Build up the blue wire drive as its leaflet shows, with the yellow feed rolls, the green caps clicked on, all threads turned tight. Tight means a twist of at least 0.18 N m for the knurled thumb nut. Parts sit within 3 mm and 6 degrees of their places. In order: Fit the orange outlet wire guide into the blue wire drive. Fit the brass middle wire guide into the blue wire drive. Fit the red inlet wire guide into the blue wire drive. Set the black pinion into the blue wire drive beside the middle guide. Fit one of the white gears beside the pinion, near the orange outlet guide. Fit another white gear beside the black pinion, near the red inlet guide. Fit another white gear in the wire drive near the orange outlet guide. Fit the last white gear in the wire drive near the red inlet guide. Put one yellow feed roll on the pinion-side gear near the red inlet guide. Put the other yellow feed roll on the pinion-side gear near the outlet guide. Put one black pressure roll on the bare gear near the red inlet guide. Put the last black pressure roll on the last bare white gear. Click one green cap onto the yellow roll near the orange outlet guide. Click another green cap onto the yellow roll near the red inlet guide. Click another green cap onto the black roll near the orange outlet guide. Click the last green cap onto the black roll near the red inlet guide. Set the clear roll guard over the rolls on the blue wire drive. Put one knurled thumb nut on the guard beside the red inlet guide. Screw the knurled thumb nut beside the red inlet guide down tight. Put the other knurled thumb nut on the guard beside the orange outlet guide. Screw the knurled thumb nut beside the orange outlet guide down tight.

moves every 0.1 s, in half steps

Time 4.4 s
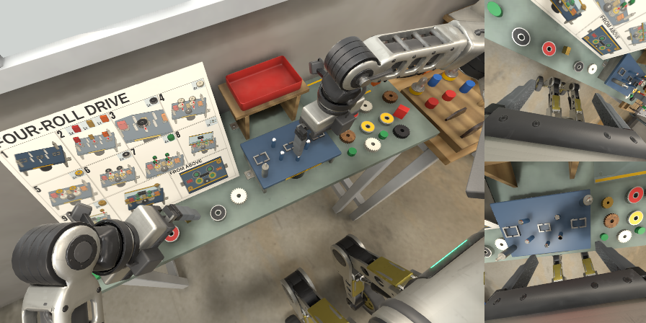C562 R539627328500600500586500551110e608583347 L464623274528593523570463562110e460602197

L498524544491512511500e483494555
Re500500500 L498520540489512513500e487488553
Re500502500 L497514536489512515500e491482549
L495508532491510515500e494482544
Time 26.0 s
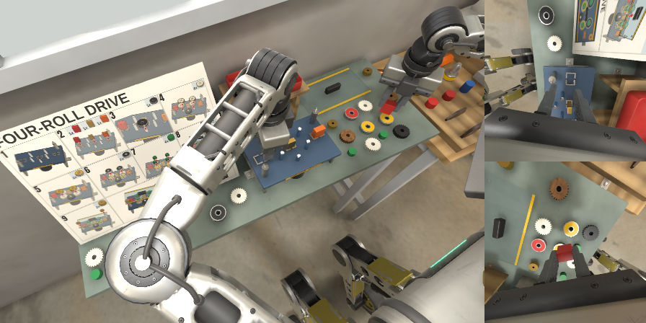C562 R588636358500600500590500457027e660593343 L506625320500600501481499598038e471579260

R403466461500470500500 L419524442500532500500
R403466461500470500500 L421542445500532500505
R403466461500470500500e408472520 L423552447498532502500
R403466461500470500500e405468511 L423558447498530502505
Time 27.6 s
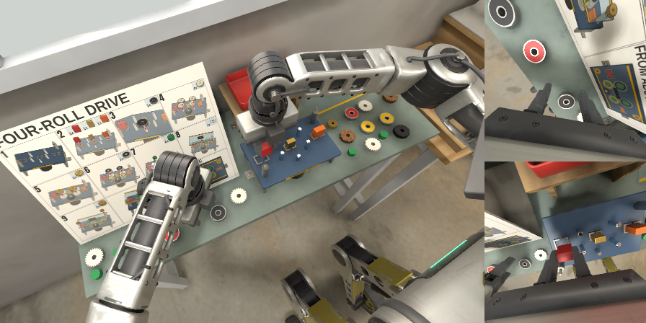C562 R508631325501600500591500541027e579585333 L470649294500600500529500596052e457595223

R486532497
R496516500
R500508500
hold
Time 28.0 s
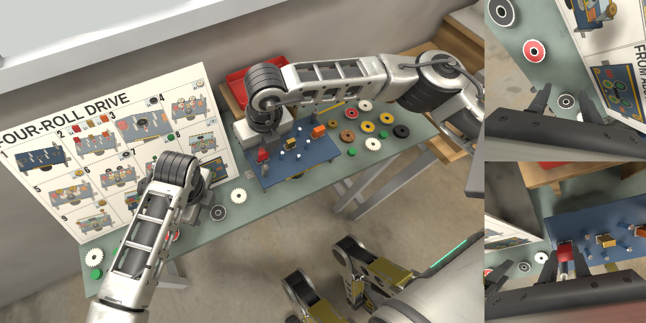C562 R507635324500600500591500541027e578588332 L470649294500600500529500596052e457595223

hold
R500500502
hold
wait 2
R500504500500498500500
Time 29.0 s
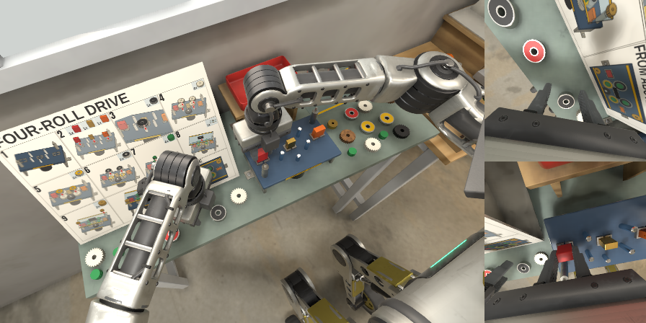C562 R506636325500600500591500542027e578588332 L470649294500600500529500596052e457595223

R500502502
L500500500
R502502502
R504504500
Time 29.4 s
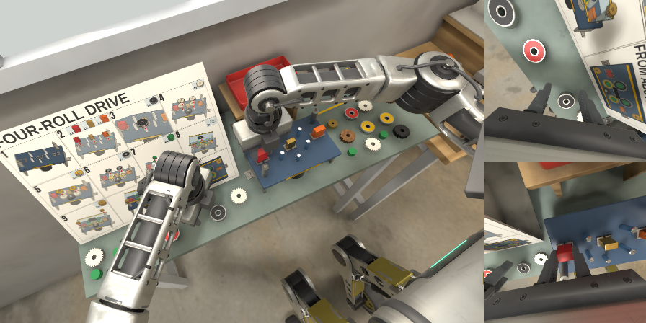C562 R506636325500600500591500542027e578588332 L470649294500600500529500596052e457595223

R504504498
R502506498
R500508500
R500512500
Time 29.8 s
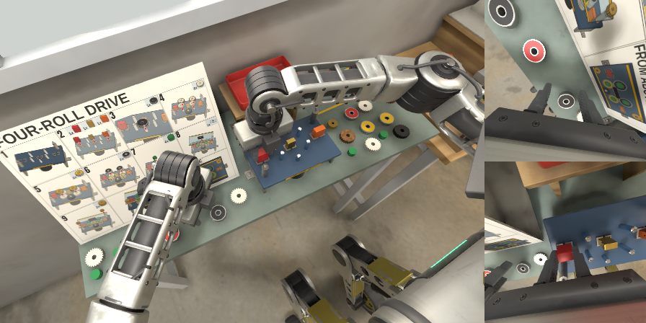C562 R507636325500600500591500542027e578589333 L470649294500600500529500596052e457595223

R498510500
R500504500
hold
hold
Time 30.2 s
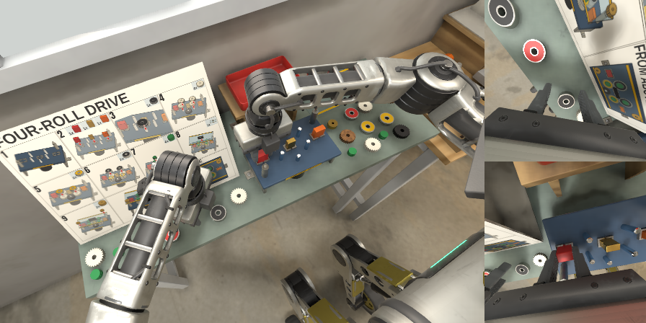C562 R507638325500600500591500542027e578589333 L470649294500600500529500596052e457595223

R500502500500500500511
hold
hold
hold
R500494500
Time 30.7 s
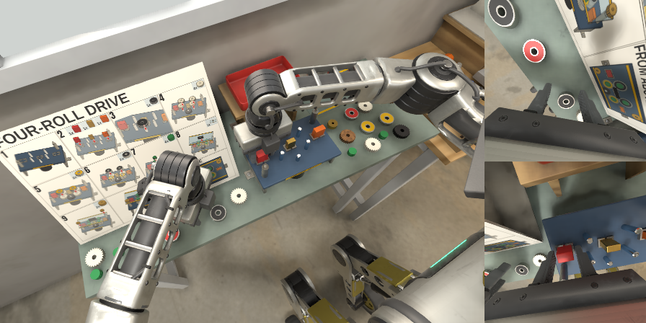C562 R507638325500600500591500542038e578589333 L470649294500600500529500596052e457595223

R500486500
R504474500
R512462503500498500500
R531460509
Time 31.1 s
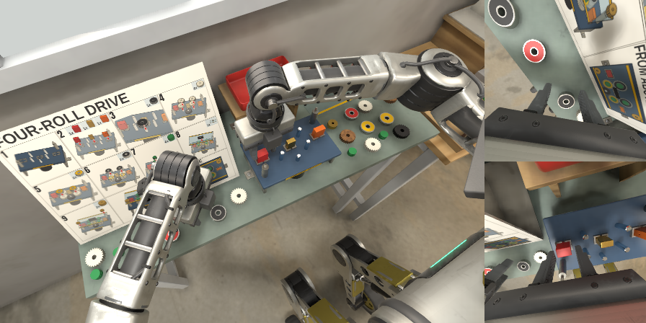C562 R508633325500600500590500543038e579587333 L470649294500600500529500596052e457595223

R557468517500496500500
R580482523500492500504
R596492527500490500500
R604498528500490500500
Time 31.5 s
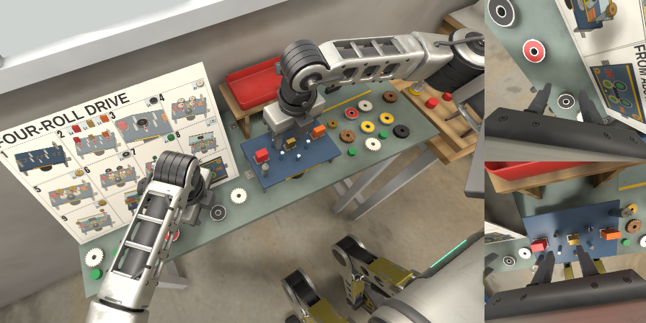C562 R521628329499600500589500546042e594585343 L470649294500600500529500596052e457595223

R606500528498492498500e603502540
R608504528498492498503e602500529
R608508530500490498500e604510524
R606514530500490498500e605516516
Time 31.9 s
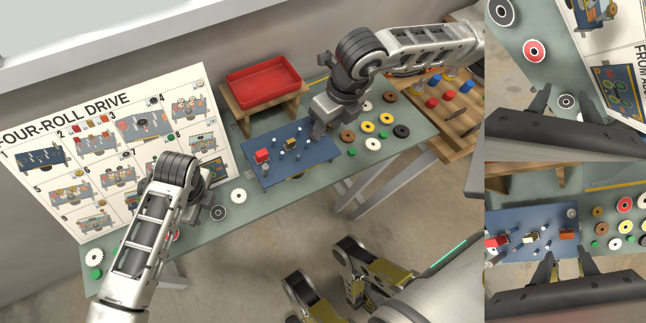C562 R544628335499600500585500552045e617586350 L470649294500600500529500596052e457595223

R604522528500490498500
R602532527498490498504
R602536527498492498500
R600538527500492500500
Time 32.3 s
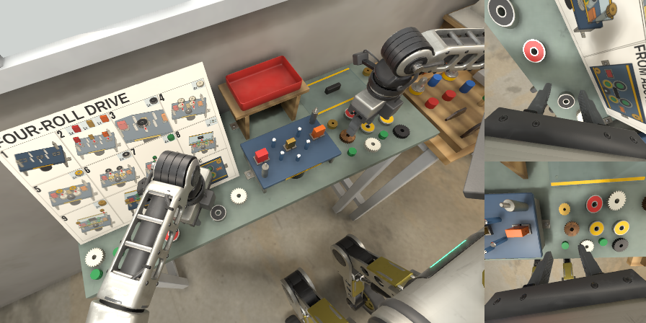C562 R567634341500600500581500558049e640592350 L470649294500600500529500596052e457595223

R600538527500490500500
R600536527500490498503
R600536527500492498500
R592536527500492498500
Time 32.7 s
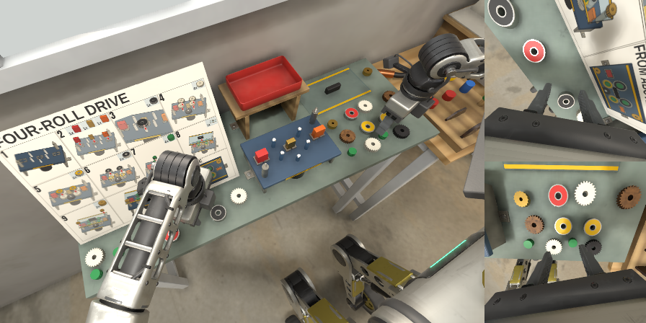C562 R589642347500600500577500564052e663598342 L470649294500600500529500596052e457595223

R580534523500492498500
R561528516
R537518509500498500500
R518510506
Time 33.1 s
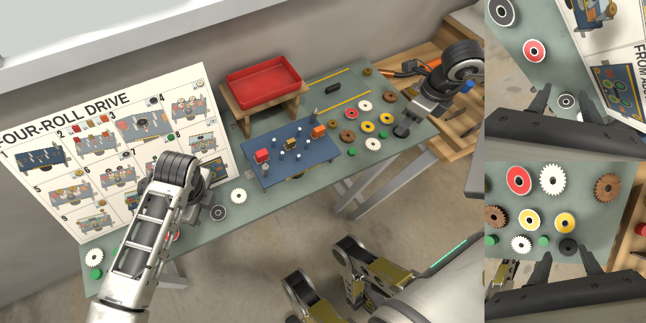C562 R605649352500600500574500567052e675600334 L470649294500600500529500596052e457595223

hold
R502502500
hold
hold
hold
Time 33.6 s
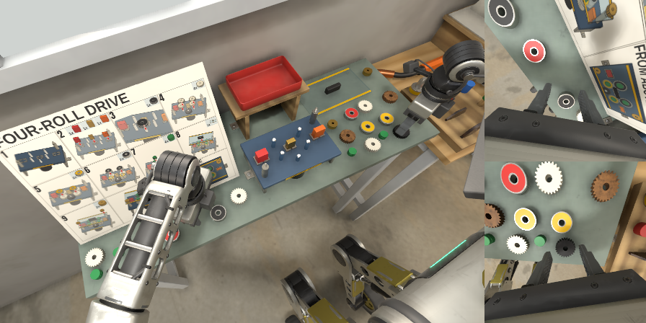C562 R606650352500600500574500568052e676600333 L470649294500600500529500596052e457595223

R500514500
R502526500
R502530500
R502526500
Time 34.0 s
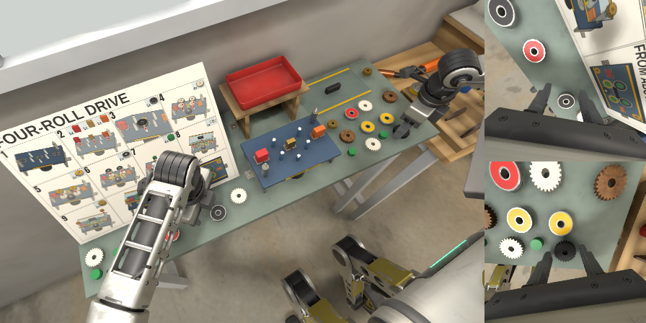C562 R606654352500600500574500567052e676601333 L470649294500600500529500596052e457595223

R500516500
R500508500
hold
hold
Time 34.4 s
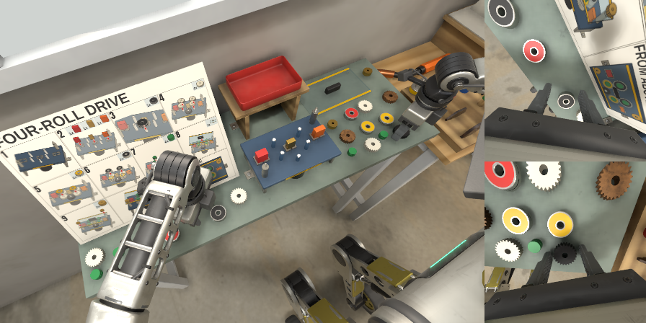C562 R606657352500600500574500568052e676602333 L470649294500600500529500596052e457595223

R500500500500500500460
R500500500500500500460
R500500500500500500460
R500500500500500500490
R500498500500500500490
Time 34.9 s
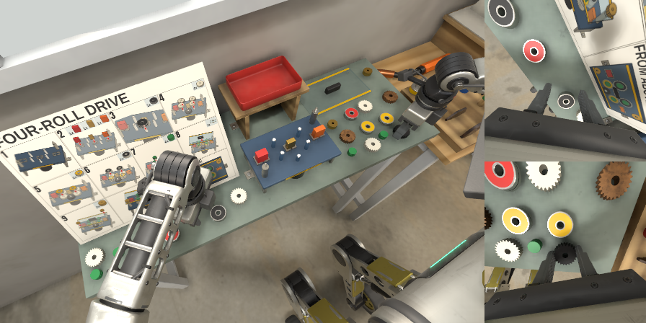C562 R606657352500600500574500568039e676602333 L470649294500600500529500596052e457595223

R500492500500500500490
R498480498
R486466495e489486509 Le500502500
R471456489500502500500e476484520
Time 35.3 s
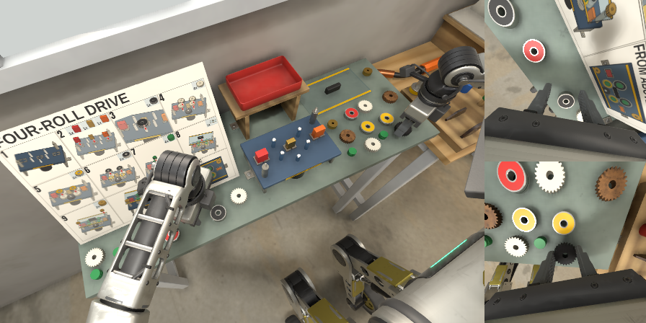C562 R605653352500600500574500568039e675601334 L470649294500600500529500596052e457595223

R449452483500506500500e459484532
R432454476500508500500e440482543
R416458470500510500500e419480549
R407462465500512500500e409478548
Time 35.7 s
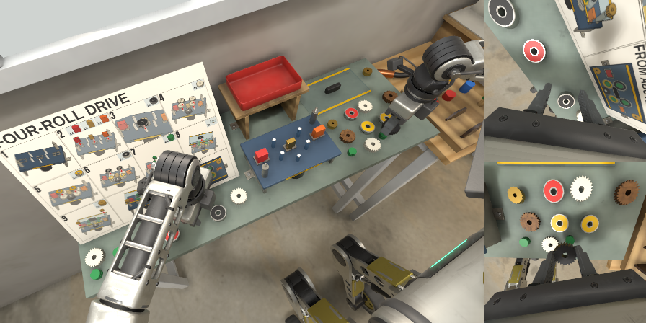C562 R591643347500600500578500563039e663597343 L470649294500600500529500596052e457595223

R403466465500512500500e400480543
R401468465500510500500e398478535
R401470465498510502500e397476525
R401472465500512502500e396474515
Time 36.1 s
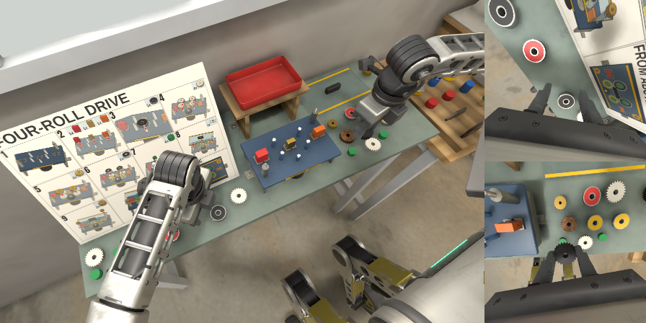C562 R567635338500600500583500555039e640592350 L470649294500600500529500596052e457595223

R401474465500512502500e397478507
R401474465500512500500e394474496
R401476465500512500500
R403484463500510502500
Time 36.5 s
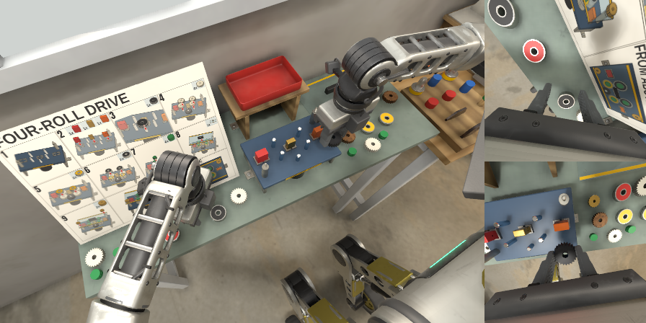C562 R545630330501600500588499547039e616586350 L470649294500600500529500596052e457595223

R411496468500510502500
R422508473502508502500
R444520481502506502500
R465526489500504502500
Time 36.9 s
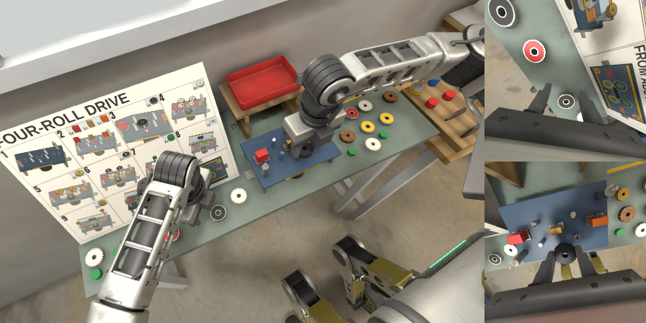C562 R530632324500600500591500542039e599586345 L470649294500600500529500596052e457595223

R484524497
R496516500
R500508500
R500504500
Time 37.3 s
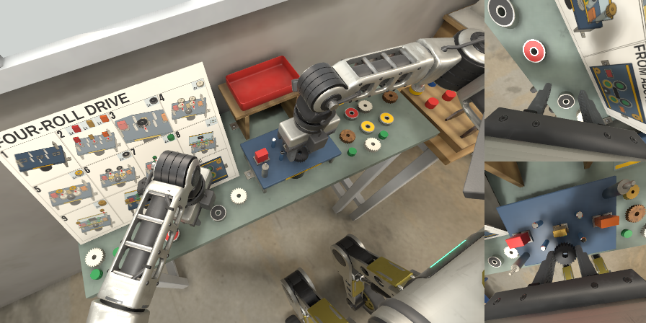C562 R529635324500600500591500542039e598588345 L470649294500600500529500596052e457595223

hold
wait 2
R500502500
R500506500
R500512500
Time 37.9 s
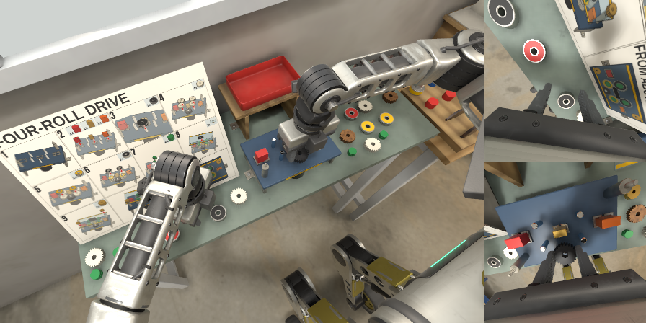C562 R529636324500600500591500542039e598588345 L470649294500600500529500596052e457595223

R500516500
R500520500
R500522500
R500518500
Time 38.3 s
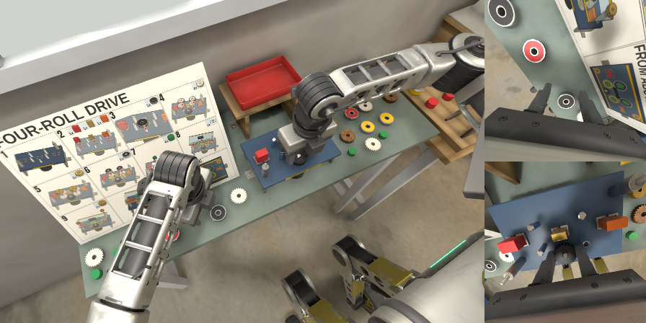C562 R529640324500600500591500542039e598590345 L470649294500600500529500596052e457595223

R500510500
R500504500
hold
hold
R500502500500500500510
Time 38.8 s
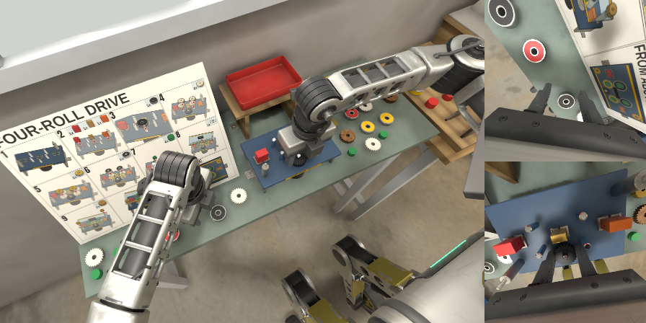C562 R529642324500600500591500542039e598591345 L470649294500600500529500596052e457595223

R500502500500500500508
hold
hold
R500496500 L502500500500506500500
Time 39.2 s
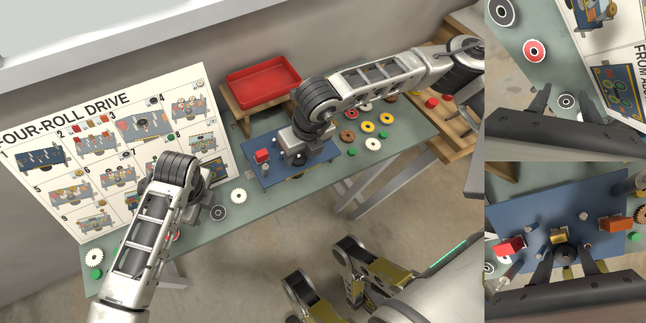C562 R529642324500600500591500542047e598591345 L470649294500600500529500596052e457595223

R500488500 L506500503500514500500
R502474500500502500500 L512498505500526500500
R506460503 L517496508500542500500
R520456506500510500500 L521496510500556500500e501492512
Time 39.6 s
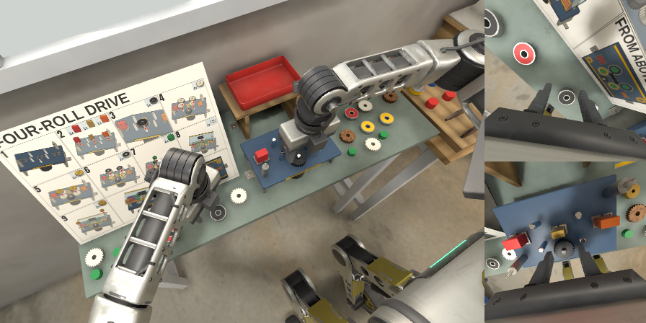C562 R530635324500600500591500540047e598588345 L473649295500600500553500585052e457595225

R537462511500520500500 L525498512500564500500e502488518
R558476519500532500503 L527498513500568502500e502496520
R578492525500542500500 L527500513500568502500e502500520
R588506530500548500500 L527500513498568500500
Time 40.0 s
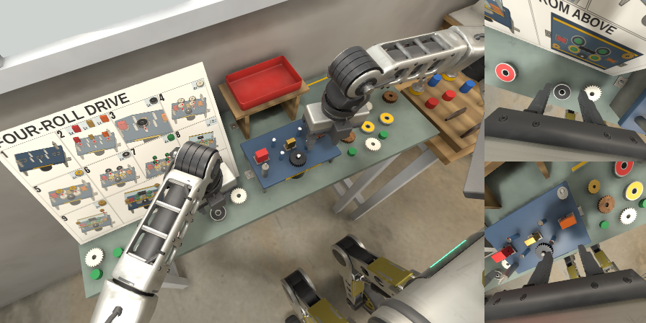C562 R544631329499600501599500515050e610586349 L479648298499600500588500548052e457594229

R590520530498548500500 L527500513498568500500
R590532528498548498500 L527502513500568500500
R588540528500548498500e592514502 L527502513500568500500
R586544528500548498503 L527502513500568500500
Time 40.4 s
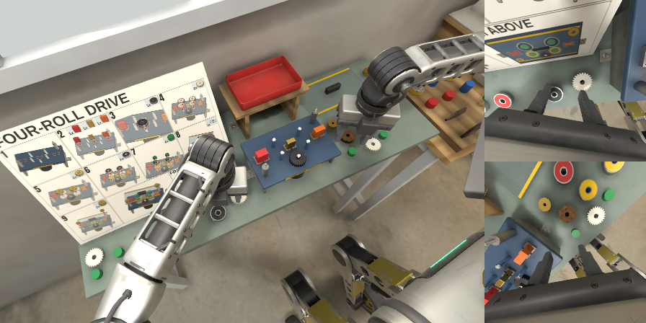C562 R561637334500600500598500482050e631589351 L484649301500600500600500504052e458594233

R586544528500546500500 L527504513500568500500
R582544526500544500500 L527506513500566500500
R574540523500540500500 L525504512500562500500e504494518
R559530517500530498500 L519502510500548500500e505494516
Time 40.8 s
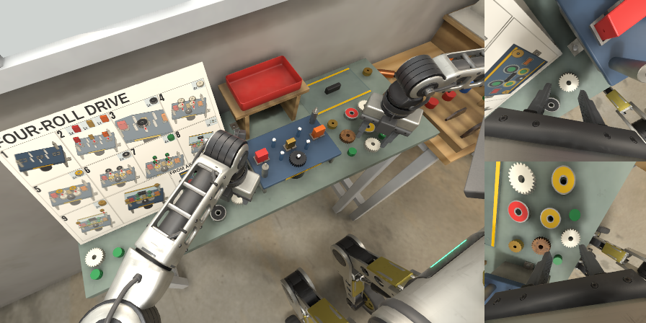C562 R581648341500600500586500448053e651594348 L490650304500600501588500452052e459595238

R537518511500520498500 L512502505500530500500
R517510508500510500500 L504502502500516500500
R508504505500504500500 L502502500500508500500
R504502500 L502500500
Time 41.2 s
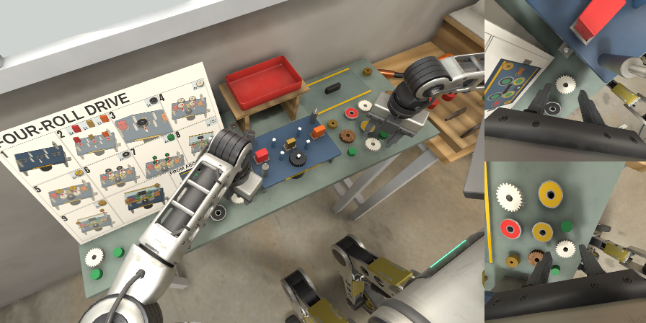C562 R584650342500600500582500442053e656596346 L492650304500600500582500442052e459595239

hold
hold
hold
R500514500
R500526500
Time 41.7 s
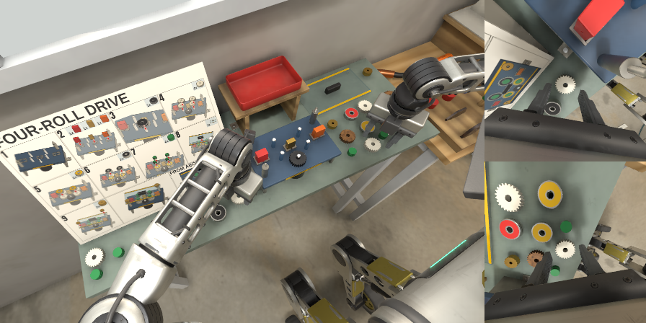C562 R584651342500600500582500442053e657596346 L492650304500600501582500442052e459595239

R500530500
R500526500
R500516500
R500508500500500500460
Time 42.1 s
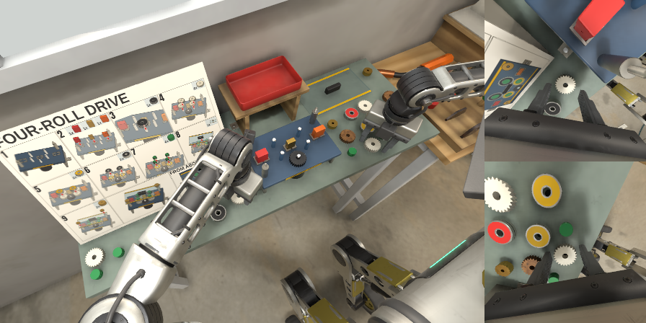C562 R584656342500600500582500442053e656599346 L492650304500600501582500442052e459595239

R500504500500500500460
R500502500500500500460
R500500500500500500490
R500498500500500500490
R500492500500500500490
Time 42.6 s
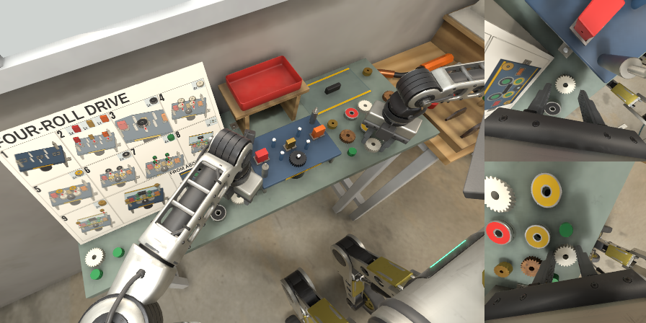C562 R584657342500600500582500442038e656599346 L492650304500600501582500442052e459595239

R498482500500502500500
R486466499500508500500
R470452495500514500500e469476511
R451444489500522500500e450464516
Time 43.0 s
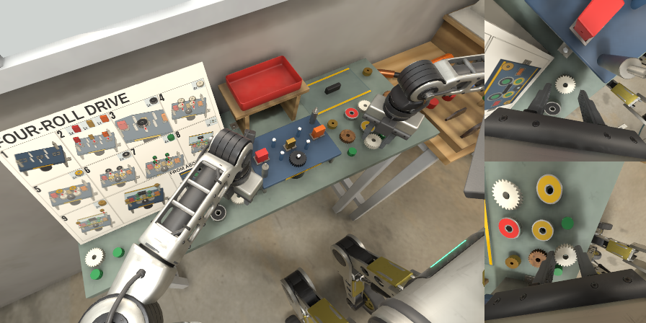C562 R581650341500600500578500438038e653596347 L492650304500600500582500442052e459595239

R435442486500532500500e432462518
R423440485500540500500
R415442484500542500500
R411448482500544500500
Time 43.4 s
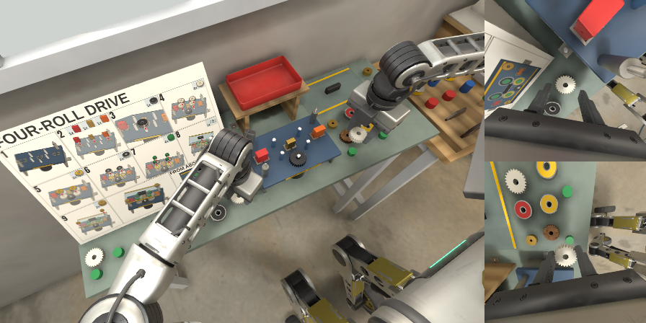C562 R565637338500600500558500419038e636588350 L492650304500600501582501442052e459595239

R409454482500544502500
R407466481500546502500
R407482481500546500500
R421498485500538500500
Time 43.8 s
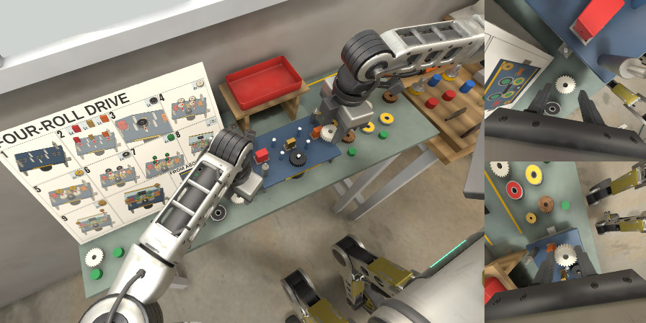C562 R545629334501600500527499404038e615582349 L492650304500600500582500442052e459595239

R441508489502530502500
R464512495502518502500
R484510499500508502500
R496506500
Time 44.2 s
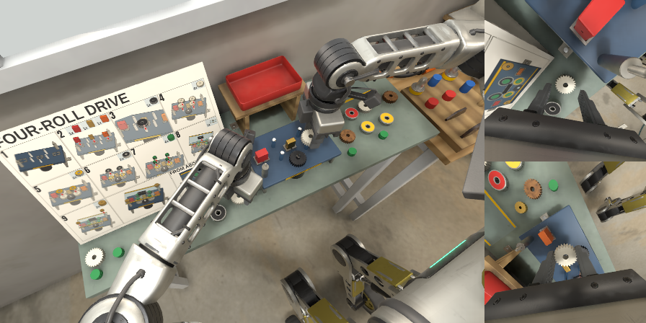C562 R536631332500600500512500401038e606582347 L492650304500600500582500442052e459595239

R500504500
hold
hold
R500500500
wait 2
